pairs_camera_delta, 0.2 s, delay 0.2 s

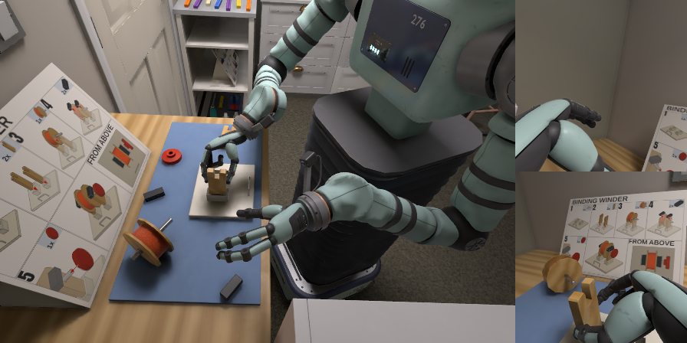R -88 15 604, -7 100 2, -100 -7 -5, 20, tips 20 17 104, 19 62 106, 5 38 52. L -37 90 425, -95 15 28, 21 -36 91, 81, tips 13 10 103, 18 -89 104, 3 -89 105. Base. Camera 548, 4 -66 -75

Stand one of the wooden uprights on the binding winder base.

R: position x=-1 y=+5 z=+5 rotation rx=+0.4 ry=+0.4 rz=-0.2 grip=-15 thumb thumb_x=-2 thumb_y=+29 thumb_z=-10 index index_x=-2 index_y=-31 index_z=-12 middle middle_x=+0 middle_y=+0 middle_z=+0 | L: position x=-1 y=+0 z=+0
